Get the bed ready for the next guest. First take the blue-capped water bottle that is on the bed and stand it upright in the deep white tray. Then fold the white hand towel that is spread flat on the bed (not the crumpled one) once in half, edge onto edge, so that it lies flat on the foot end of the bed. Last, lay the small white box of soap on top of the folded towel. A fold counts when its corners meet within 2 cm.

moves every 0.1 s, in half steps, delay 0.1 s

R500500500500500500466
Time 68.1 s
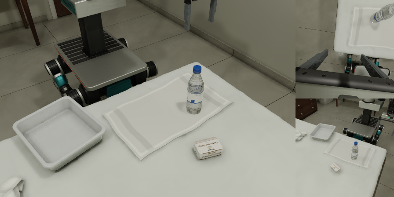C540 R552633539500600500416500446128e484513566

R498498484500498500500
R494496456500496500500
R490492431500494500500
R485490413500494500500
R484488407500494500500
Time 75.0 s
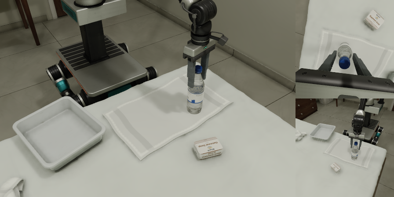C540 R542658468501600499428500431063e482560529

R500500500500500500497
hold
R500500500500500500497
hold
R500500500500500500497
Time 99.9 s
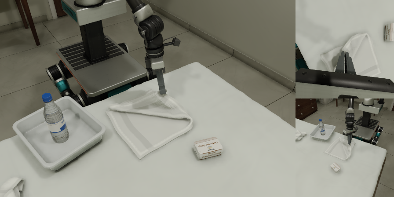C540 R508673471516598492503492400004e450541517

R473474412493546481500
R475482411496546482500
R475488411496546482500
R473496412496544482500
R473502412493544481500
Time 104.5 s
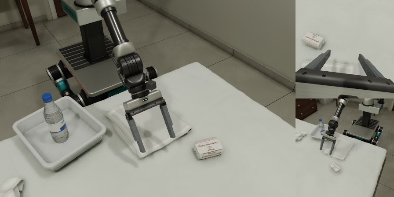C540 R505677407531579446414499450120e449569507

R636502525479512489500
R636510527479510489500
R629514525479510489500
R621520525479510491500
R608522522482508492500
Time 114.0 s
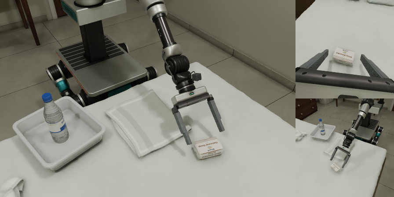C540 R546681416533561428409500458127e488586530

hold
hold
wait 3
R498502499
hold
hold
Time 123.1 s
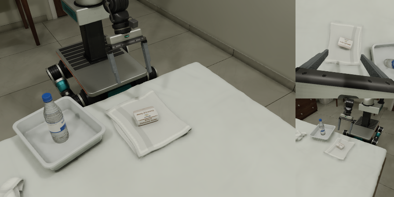C540 R481652471519593467414500450126e440514536

hold
hold
hold
hold
hold
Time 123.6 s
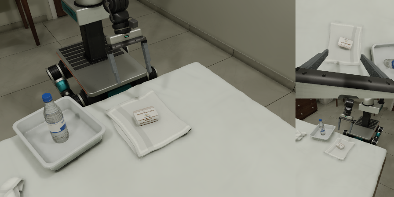C540 R481652471519593467414500450126e440514536

done
